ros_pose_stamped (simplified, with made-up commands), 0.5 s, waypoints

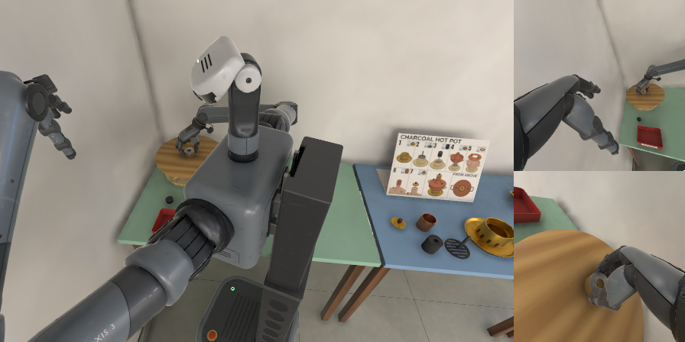R 491 -398 889, 0 -1 -100, 80 61 0, 38, tips 16 20 123, 26 74 124, 6 75 125, -13 40 59. L 362 149 1381, 0 -33 -94, -77 61 -21, 96, tips 17 13 122, 29 -106 123, 6 -107 125, -18 -107 121. Base. Camera -117 413 1678, 23 -70 -68, -94 -35 5
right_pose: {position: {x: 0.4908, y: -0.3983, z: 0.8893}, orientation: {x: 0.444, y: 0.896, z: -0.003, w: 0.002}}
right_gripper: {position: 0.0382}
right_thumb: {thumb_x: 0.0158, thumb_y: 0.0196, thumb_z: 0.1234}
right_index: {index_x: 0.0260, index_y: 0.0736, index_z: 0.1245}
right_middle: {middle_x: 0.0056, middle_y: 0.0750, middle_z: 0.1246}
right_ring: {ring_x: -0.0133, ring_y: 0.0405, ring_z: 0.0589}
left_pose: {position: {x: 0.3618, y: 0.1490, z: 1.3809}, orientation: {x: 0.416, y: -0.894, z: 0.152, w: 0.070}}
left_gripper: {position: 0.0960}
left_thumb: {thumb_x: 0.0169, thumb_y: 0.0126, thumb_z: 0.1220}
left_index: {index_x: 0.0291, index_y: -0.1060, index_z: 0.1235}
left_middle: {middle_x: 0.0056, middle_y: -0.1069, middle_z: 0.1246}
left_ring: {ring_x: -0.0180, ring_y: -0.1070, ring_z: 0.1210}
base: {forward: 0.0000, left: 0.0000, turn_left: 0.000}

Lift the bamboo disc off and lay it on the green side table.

right_pose: {position: {x: 0.3951, y: -0.3755, z: 0.8956}, orientation: {x: 0.430, y: 0.903, z: -0.001, w: -0.001}}
right_gripper: {position: 0.0233}
right_thumb: {thumb_x: 0.0217, thumb_y: 0.0620, thumb_z: 0.1063}
right_index: {index_x: 0.0240, index_y: 0.0500, index_z: 0.1176}
right_middle: {middle_x: 0.0056, middle_y: 0.0510, middle_z: 0.1156}
right_ring: {ring_x: -0.0132, ring_y: 0.0413, ring_z: 0.0574}
left_pose: {position: {x: 0.3605, y: 0.1495, z: 1.3811}, orientation: {x: 0.416, y: -0.894, z: 0.152, w: 0.070}}
left_thumb: {thumb_x: 0.0168, thumb_y: 0.0126, thumb_z: 0.1220}
